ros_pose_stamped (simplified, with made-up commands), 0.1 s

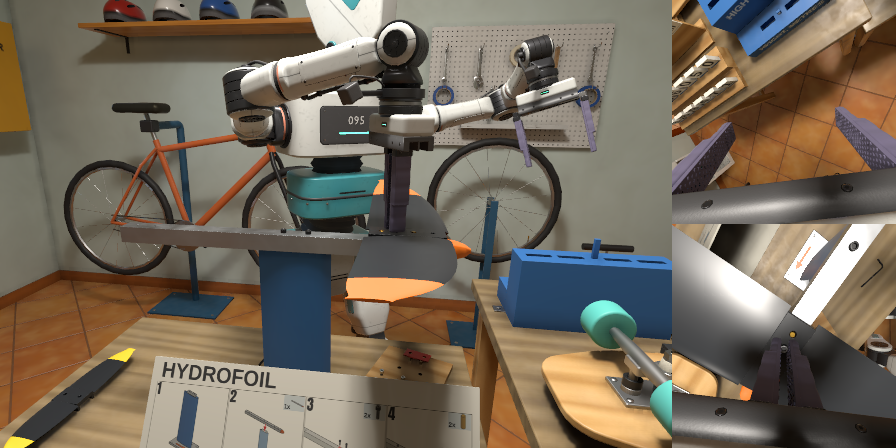R 589 -178 414, 0 1 -100, -98 18 0, 9. L 458 392 483, 34 8 -94, -80 -50 -33, 128. Base. Camera 1102 -547 588, -86 44 -27, 46 89 1
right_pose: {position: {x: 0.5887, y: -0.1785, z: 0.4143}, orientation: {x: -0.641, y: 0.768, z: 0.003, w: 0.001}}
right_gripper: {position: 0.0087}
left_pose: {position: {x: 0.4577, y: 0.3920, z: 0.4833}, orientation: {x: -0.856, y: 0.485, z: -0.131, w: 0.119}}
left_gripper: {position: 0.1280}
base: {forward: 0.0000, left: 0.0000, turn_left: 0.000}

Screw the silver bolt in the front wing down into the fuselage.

right_pose: {position: {x: 0.5888, y: -0.1784, z: 0.4144}, orientation: {x: -0.452, y: 0.892, z: 0.003, w: 0.001}}
right_gripper: {position: 0.0237}
left_pose: {position: {x: 0.4578, y: 0.3920, z: 0.4833}, orientation: {x: -0.856, y: 0.485, z: -0.131, w: 0.119}}
base: {forward: 0.0002, left: 0.0000, turn_left: 0.000}
